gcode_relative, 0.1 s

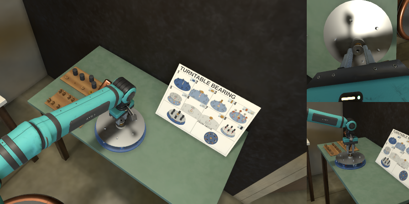R 692 -33 891, 0 0 -100, -100 5 0, 33. Camera 246 -393 1847, 53 26 -81, 60 -79 14

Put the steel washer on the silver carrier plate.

G91 G1 X-0.1 Y0.1 Z-1.3 A0.0 B0.0 C0.0 S1.4
